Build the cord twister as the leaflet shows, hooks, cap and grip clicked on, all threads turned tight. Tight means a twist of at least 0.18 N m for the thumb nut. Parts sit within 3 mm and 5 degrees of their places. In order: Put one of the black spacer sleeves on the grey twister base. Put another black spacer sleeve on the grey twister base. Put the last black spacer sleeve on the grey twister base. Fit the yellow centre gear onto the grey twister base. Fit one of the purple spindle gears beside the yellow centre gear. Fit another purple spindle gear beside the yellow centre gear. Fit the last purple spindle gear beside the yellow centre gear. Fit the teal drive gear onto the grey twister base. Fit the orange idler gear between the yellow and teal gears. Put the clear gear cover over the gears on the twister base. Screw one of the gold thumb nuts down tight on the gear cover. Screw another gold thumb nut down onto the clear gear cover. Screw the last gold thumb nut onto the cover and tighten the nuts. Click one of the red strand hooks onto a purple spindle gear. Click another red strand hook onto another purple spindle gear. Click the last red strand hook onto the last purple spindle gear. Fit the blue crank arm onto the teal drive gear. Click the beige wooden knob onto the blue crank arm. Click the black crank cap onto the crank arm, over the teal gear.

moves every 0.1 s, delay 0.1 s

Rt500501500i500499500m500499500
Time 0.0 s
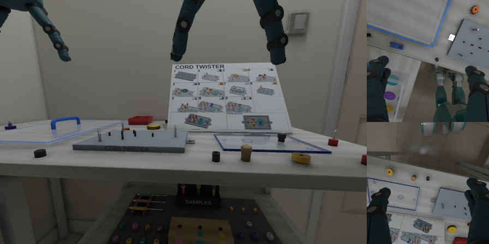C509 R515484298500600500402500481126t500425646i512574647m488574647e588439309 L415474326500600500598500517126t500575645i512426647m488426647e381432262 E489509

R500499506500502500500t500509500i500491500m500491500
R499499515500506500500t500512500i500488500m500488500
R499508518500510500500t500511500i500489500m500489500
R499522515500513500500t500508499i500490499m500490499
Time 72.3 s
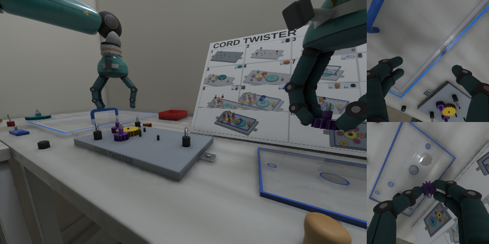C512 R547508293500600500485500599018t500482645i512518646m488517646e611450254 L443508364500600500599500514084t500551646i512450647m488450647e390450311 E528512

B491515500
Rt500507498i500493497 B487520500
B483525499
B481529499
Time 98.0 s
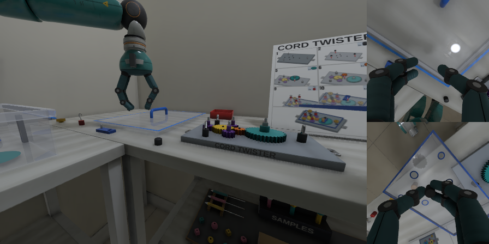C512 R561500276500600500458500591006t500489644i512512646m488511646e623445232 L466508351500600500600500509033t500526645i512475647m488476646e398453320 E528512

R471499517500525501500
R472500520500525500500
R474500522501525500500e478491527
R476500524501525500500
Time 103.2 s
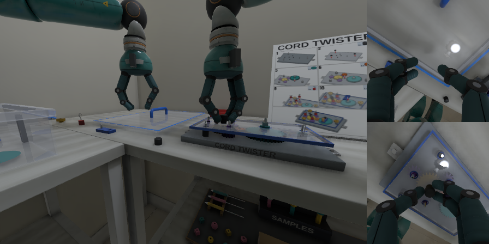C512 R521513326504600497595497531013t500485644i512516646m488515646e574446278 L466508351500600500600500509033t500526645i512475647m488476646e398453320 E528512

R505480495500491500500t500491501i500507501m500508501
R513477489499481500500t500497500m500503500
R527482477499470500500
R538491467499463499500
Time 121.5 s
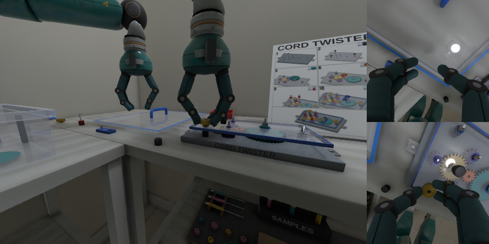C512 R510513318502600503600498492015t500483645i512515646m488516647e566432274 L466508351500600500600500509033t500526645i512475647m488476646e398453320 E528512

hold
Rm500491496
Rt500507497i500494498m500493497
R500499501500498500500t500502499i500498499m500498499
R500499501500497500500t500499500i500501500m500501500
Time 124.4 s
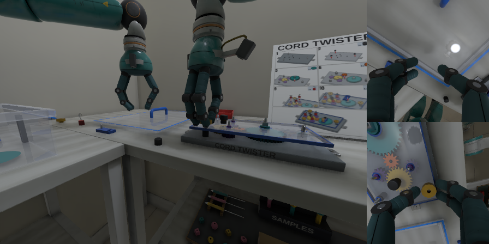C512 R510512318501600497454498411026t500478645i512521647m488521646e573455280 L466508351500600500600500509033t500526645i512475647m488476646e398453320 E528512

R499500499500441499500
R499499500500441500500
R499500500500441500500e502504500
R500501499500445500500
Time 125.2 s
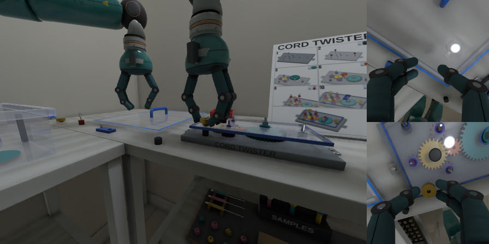C512 R510512318503600501572498431026t500478645i512521647m488521646e573457280 L466507351500600500600500509033t500526645i512475647m488476646e398453320 E528512

R500500501500502500500t500504500i500494499m500495500
R500500501500504500500
R500500500500505500500t500504500i500495500
R500500500500508500500t500504500i500496500m500501500
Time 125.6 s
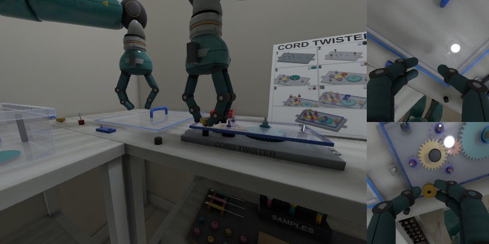C512 R510512318503600501570498428019t500481645i512517646m488519647e573457280 L466507351500600500600500509033t500526645i512475647m488476646e398453320 E528512

R500500501500527500500t500501500i500499500m500498500e498496500
R500500501500547500500t500505498i500497498m500495498
R500500500500557500500t500506497i500495498m500493498e497493500
R500500500500559500500t500507498
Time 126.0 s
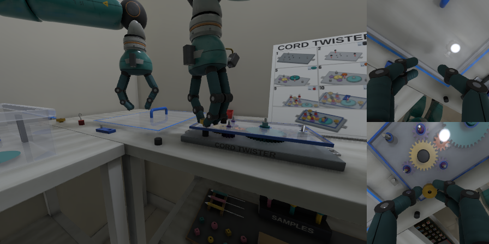C512 R510512319504600499529498404017t500483645i512516646m488518647e572456280 L466508351500600500600500509033t500526645i512475647m488476647e398453320 E528512

R500499500500559501500t500507497i500494498m500493498
R499500500500559501500t500508497i500493498m500492498e502496499
R499499500501559500500m500492497
R499499500501559500500
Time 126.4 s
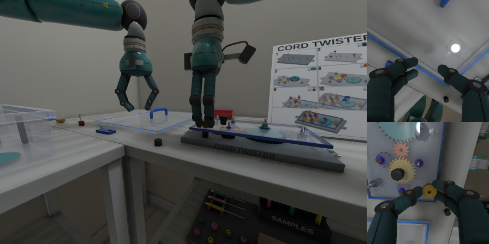C512 R511513318502600496455498411016t500484645i512515646m488518646e573455280 L466508351500600500600500509033t500526645i512475647m488476646e398453320 E528512

R499499500500559501500t500508497e502493498
R499499501500559501500m500493498
R499499501501560500500
R499499501501559500500e503491497
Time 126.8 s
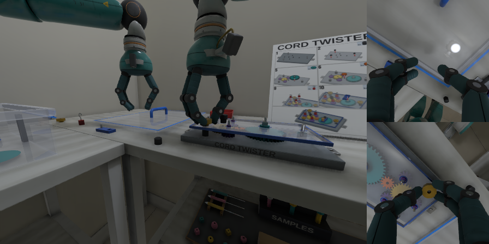C512 R511512318499600496401498487016t500483645i512515646m488517646e574451279 L466507351500600500600500509033t500526645i512475647m488476646e398453320 E528512

R499499501501559501500
R499499502501559501500e501488497
R499499502500560501500
R499499502500560500500
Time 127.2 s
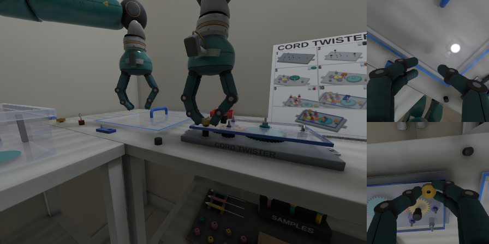C512 R510513317497600499419498559016t500482645i512514646m488516646e575448278 L466508351500600500600500509033t500526645i512475647m488476647e398453320 E528512

R500499502501559500500e499489497
R500499502501559500500e497484496
R500499501501559501500t500511496i500496498m500496499
R499498501501559500500
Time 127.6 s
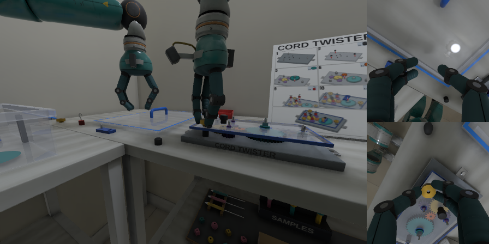C512 R510513317497600501493499600016t500482645i512514646m488516646e574444277 L466508351500600500600500509033t500526645i512475647m488476646e398453320 E528512

R499498502500559500500e492486497
R500499502500559501500
R500498502501559501500e491484496
R500498502501559500500t500510496i500495498m500494498
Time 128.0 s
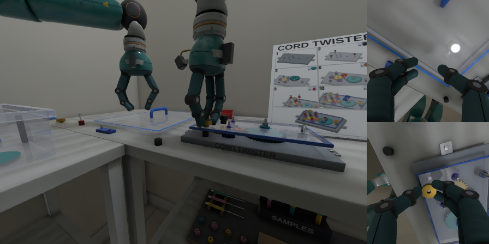C512 R510513318499600503572499570016t500483645i512514646m488517647e571438276 L466508351500600500600500509033t500526645i512475647m488476646e398453320 E528512

R500498502500559500500
R500498501500555500500e488487497
R500498501501535500500
R499498501501513500500
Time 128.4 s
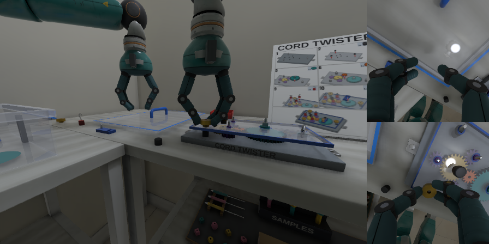C512 R510513318502600502600498492016t500483645i512514646m488517647e567433274 L466508351500600500600500509033t500526645i512475647m488476646e398453320 E528512

hold
R500498500500500500500
Rt500506497i500495498m500494498
R500499500500499500500t500502499i500498499m500498499
R500499500500498500500t500499500i500501500m500501500
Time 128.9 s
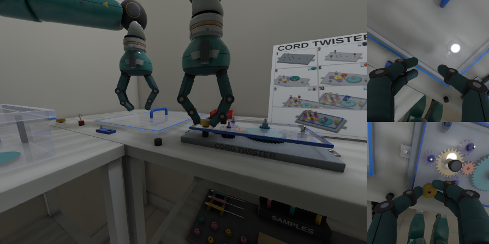C512 R510513318503600503598498481016t500483645i512515646m488518647e566432274 L466508351500600500600500509033t500526645i512475647m488476646e398453320 E528512

R500499500500496500500t500498500i500502500m500502500
R500500500500490500500t500497500i500503500m500503500
R500501500500471500500
R501501499500452500500m500502500e510510502
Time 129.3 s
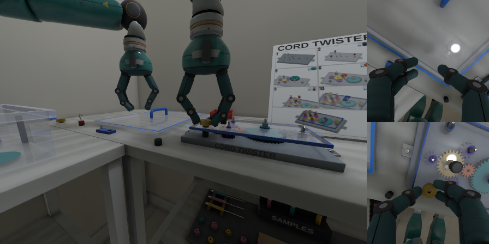C512 R510513318502600503599498488021t500481645i512517646m488520647e566433274 L466508351500600500600500509033t500526645i512475647m488476647e398453320 E528512

R501501499500444499500
R501500499500442499500i500502500
R501500499499441500500e510513503
R501501499499441500500
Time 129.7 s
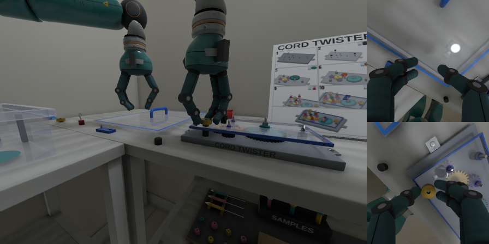C512 R510512318500600504580498560024t500479645i512519646m488522647e571437275 L466508351500600500600500509033t500526645i512475647m488476647e398453320 E528512

R500500500500441500500m500499500
R501501500500441499500e506512502
R502500501500441499500
R501500500500441500500
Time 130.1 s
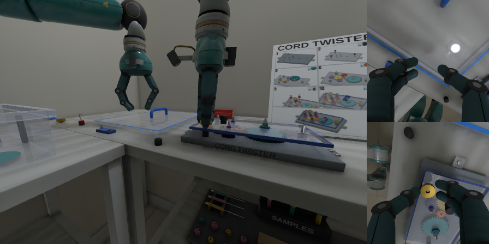C512 R510513318497600502495498600025t500479645i512520646m488521647e575444277 L466508351500600500600500509033t500526645i512475647m488476647e398453320 E528512

R501501500500441500500e502512503
R501501501500441500500
R500500501500440499500t500499500
R500500501500441499500e497508503
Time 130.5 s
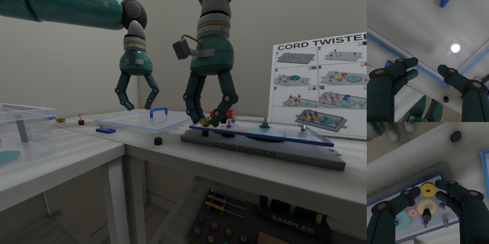C512 R511512318496600499427498569024t500479645i512520646m488521647e575448278 L466508351500600500600500509033t500526645i512475647m488476646e398453320 E528512

R500500501500441500500
R499500501500441500500
R499502500500441499500e495508503
R499500500500441499500
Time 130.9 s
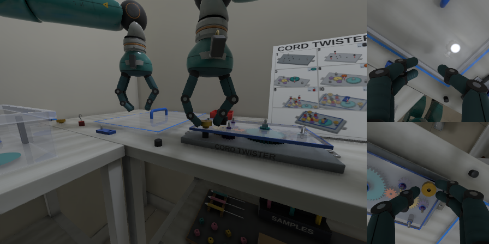C512 R511513318498600497401498489026t500478645i512520646m488521647e574453279 L466508351500600500600500509033t500526645i512475647m488476646e398453320 E528512

R500500500499441500500e496504502
R500500500499441500500
R499500501500441500500
R499500500500441500500e498502501
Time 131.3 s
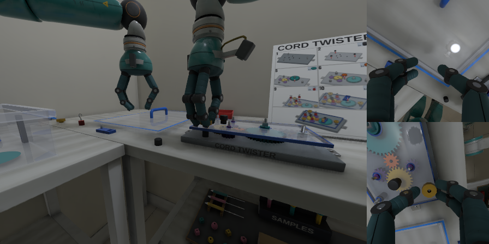C512 R511513318501600496444498417026t500478645i512520646m488521647e573455280 L466508351500600500600500509033t500526645i512475647m488476646e398453320 E528512

R499500500500441500500
R499500500500440500500
R499500499500441500500e502504500
R500500499500445500500
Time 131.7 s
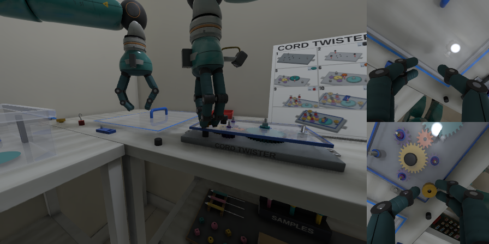C512 R510513318503600499528498404026t500478645i512520646m488521647e572457280 L466508351500600500600500509033t500526645i512475647m488476646e398453320 E528512

R500499500500465500500
R500500500500487500500
hold
hold
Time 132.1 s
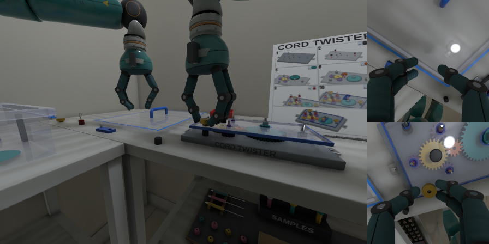C512 R510512318503600501573498431026t500478645i512520646m488521647e573457280 L466507351500600500600500509033t500526645i512475647m488476647e398453320 E528512

R500500500500502500500t500503500i500497500m500495499
R500500500500504500500t500504500i500496500m500494499
R500500500500505500500i500496500
R500500500500508500500t500504500i500496500m500500499
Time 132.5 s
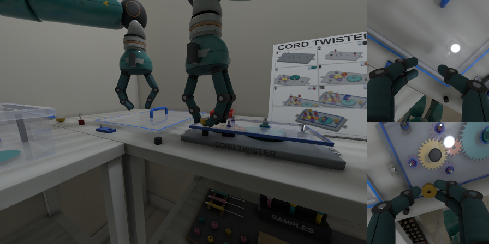C512 R510512318503600501571498429021t500480645i512518646m488518647e573457280 L466507351500600500600500509033t500526645i512475647m488476646e398453320 E528512

R500500500500527500500t500501500i500496500m500501500e498495500
R500500501500547500500i500499500m500498500
R500500500500557500500t500504498i500498499m500495499
R500501500500559500500t500507497i500495498m500492498e500495499
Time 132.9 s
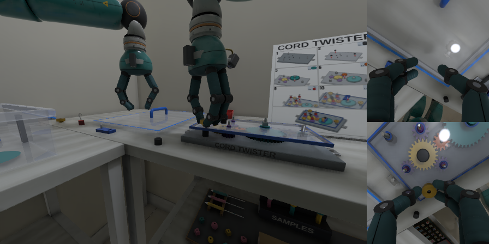C512 R510513318504600499539498408019t500482645i512516647m488519647e572456280 L466508351500600500600500509033t500526645i512475647m488476647e398453320 E528512

R500500500500559500500t500508497i500494498
R500500500501559500500t500509497i500493498m500493498
R500500500501559500500e503497499
R500500500500560501500m500493498
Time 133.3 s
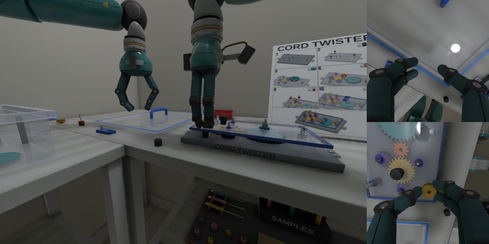C512 R511513318502600497456498410016t500483645i512515646m488516646e572456280 L466508351500600500600500509033t500526645i512475647m488476647e398453320 E528512

R499500500500559501500e503492497
R499500500500559500500
R499499500500559500500
R499499500501560501500e505492497
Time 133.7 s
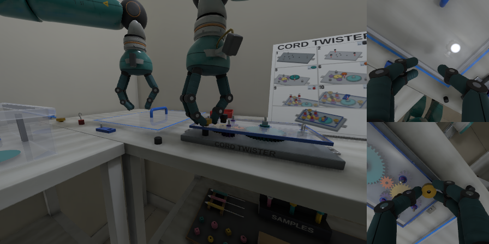C512 R511512318499600496403498476016t500483645i512515646m488516646e574452279 L466507351500600500600500509033t500526645i512475647m488476646e398453320 E528512

R499500501501559501500
R499500501500559500500e500488497
R499499501500559500500
R499499501501559500500
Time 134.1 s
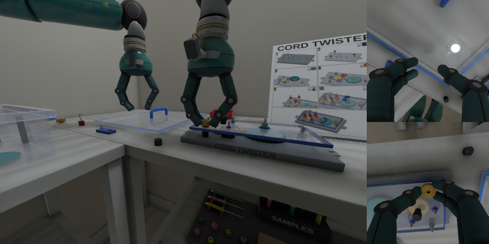C512 R510513318497600498419498559016t500482645i512514646m488515646e575449278 L466508351500600500600500509033t500526645i512475647m488476646e398453320 E528512

R500499501501560501500e501490497
R499499501501559501500
R499499501500559501500e495485497
R499499501500559500500
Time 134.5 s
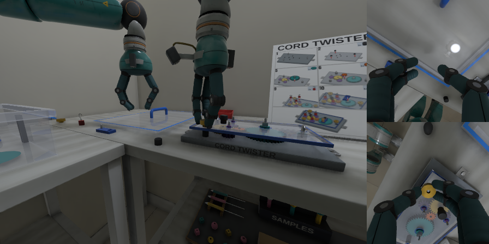C512 R510513317497600502493498600016t500482645i512514646m488516646e575445277 L466508351500600500600500509033t500526645i512475647m488476646e398453320 E528512

R499499501500560500500
R499499501501560500500e492486497
R499499501501559501500i500496498m500495498
R499499501500559501500t500510496i500495497m500494497e488485497
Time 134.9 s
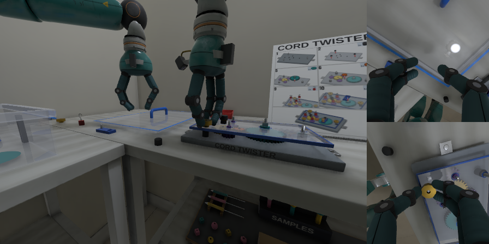C512 R510513317499600503572498569016t500482645i512514646m488516646e572439276 L466508351500600500600500509033t500526645i512475647m488476646e398453320 E528512

R499499501500559500500m500493497
R499498501500555500500
R500498501500535500500i500494498
R500498501500513500500
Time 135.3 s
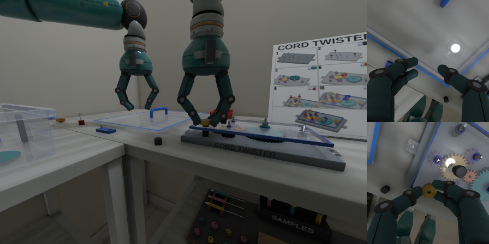C512 R510513318502600503600498492016t500483645i512516646m488517646e567433275 L466508351500600500600500509033t500526645i512475647m488476646e398453320 E528512

hold
hold
R500499500t500504499i500497499m500496499
R500499500501498500500t500499500i500500499m500499500
R500499500500496500500t500498500i500502500m500501500
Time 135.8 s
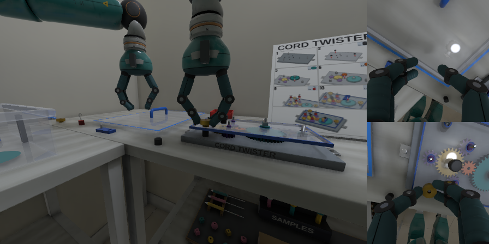C512 R510513318503600502598498481016t500483645i512516646m488517646e566433275 L466508351500600500600500509033t500526645i512475647m488476647e398453320 E528512

R500499500500490500500t500497500i500503500m500503500
R500500500500472500500e505504501
R501501499500453500500t500499500
R501501499500443499500
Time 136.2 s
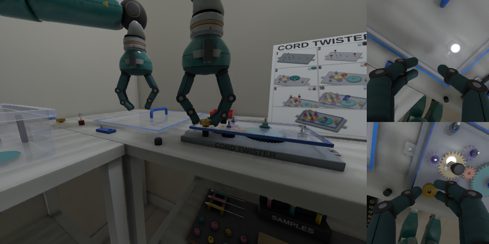C512 R510513318502600503600498501022t500480645i512518646m488520647e568434275 L466508351500600500600500509033t500526645i512475647m488476647e398453320 E528512

R501502499500441499500i500501500e509513503
R501501500500441499500
R501500499499441500500
R501500500499441500500e507511502
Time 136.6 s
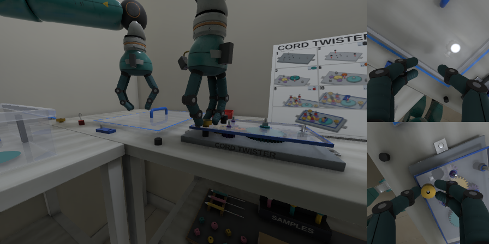C512 R510513318499600504565498576023t500480645i512519646m488520647e572439276 L466508351500600500600500509033t500526645i512475647m488476646e398453320 E528512

R501500500500441500500
R501500500500441499500
R501501500500441499500
R500500501500442500500e500510503
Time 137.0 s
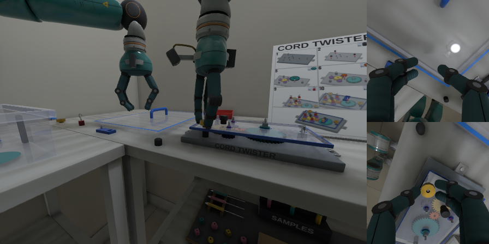C512 R510513318497600501484498599023t500480645i512520646m488520647e575445277 L466508351500600500600500509033t500526645i512475647m488476646e398453320 E528512

R500500501500441500500
R500500500500441500500
R501501500500441500500e498509503
R501501501500441499500
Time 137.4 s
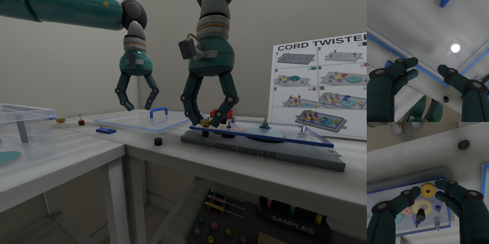C512 R511513318497600498415498552024t500479645i512520646m488520647e575450278 L466508351500600500600500509033t500526645i512475647m488476646e398453320 E528512

R500500501500441499500
R499499501500441500500t500499500e495505503
R499500501500441500500i500501500
R499501500500441500500
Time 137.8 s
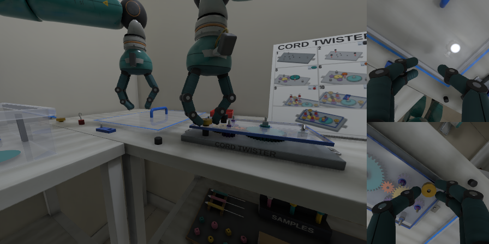C512 R511513318499600497405498469023t500480645i512520646m488520647e574453279 L466508351500600500600500509033t500526645i512475647m488476647e398453320 E528512

R500502500500441499500t500499500e497506502
R499499501500441499500
R499499500500441499500m500501500
R499500500500441500500e499504501
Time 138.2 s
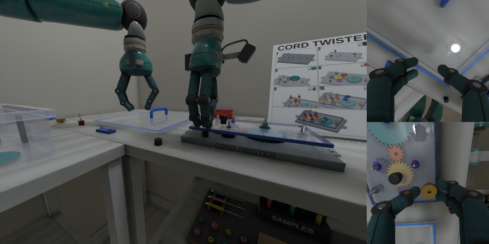C512 R510513318502600497462498407025t500478645i512520646m488520647e572456280 L466508351500600500600500509033t500526645i512475647m488476647e398453320 E528512

R499501499500441500500
R500500499500441500500e501500500
R500500499499445500500
R500499500500465500500
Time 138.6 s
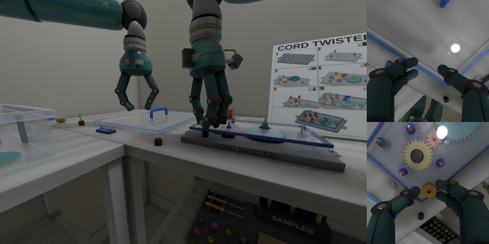C512 R510513318503600500546498411026t500478645i512521646m488521647e573457280 L466508351500600500600500509033t500526645i512475647m488476646e398453320 E528512

hold
R500500501500498500500
hold
hold
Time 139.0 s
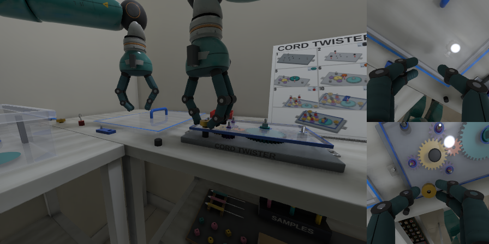C512 R510513318503600501571498430026t500478645i512521646m488521647e573458280 L466508351500600500600500509033t500526645i512475647m488476647e398453320 E528512

R500500499500502500500t500503500i500497500m500495500
R500500499500504500500t500504500i500496500
R500500500500505500500i500496500m500495500
R500500501500509500500t500504500i500496500m500494499
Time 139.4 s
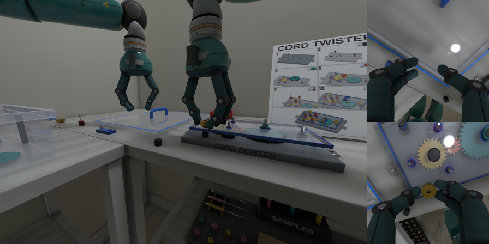C512 R510513318503600501569498428021t500480645i512519646m488518647e573458280 L466508351500600500600500509033t500526645i512475647m488476646e398453320 E528512

R500500501500526500500t500499500i500496500m500499499
R500500501500545500500t500504498i500497499m500495498e498496500
R500500500500555500500t500516493i500489496m500486495
R500500500500557500500t500526487i500482492m500479491
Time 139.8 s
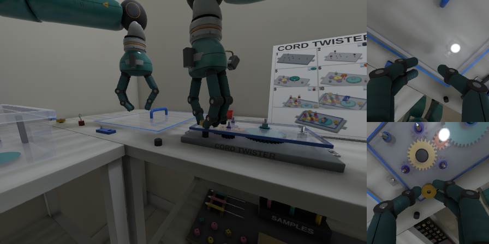C512 R510513318503600499538498408018t500481645i512516647m488517647e572457280 L466508351500600500600500509033t500526645i512475647m488476646e398453320 E528512

R500500500500557500500t500529485i500478490m500476489e501495499
R500499500501557500500t500526486i500480491m500478490
R500499500501557500500t500522489i500483493m500481492
R500499500500557500500t500520491i500485494m500482493e502495499
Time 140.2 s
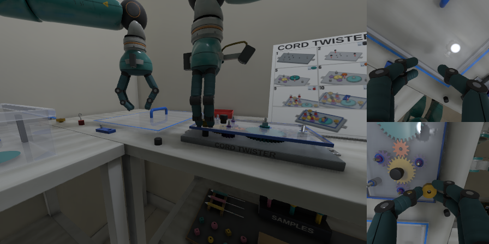C512 R511513318502600497448498415014t500484644i512515646m488515646e573455280 L466508351500600500600500509033t500526645i512475647m488476647e398453320 E528512

R500499500500557501500t500523488i500482492m500480491
R500499500500557500500t500526486i500480491m500478490e503491497
R500499500500557500500t500527485i500479490m500477489
R499499500501557500500
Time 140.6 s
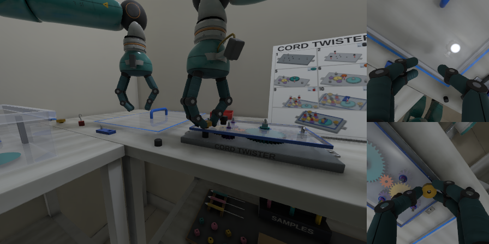C512 R511514318499600496404498472014t500484644i512515646m488515646e574454279 L466508351500600500600500509033t500526645i512475647m488476646e398453320 E528512

R499499500501557500500e503491497
R499499500501558501500
R499498501500558501500
R499498501500557500500e500489497
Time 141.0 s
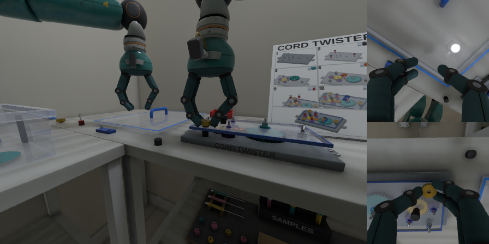C512 R511513317496600499421498562013t500484644i512514646m488515646e576450278 L466508351500600500600500509033t500526645i512475647m488476647e398453320 E528512

R499498501500557500500
R499498501501557500500e497486497
R499498501501557500500
R499498501501554500500e496487497
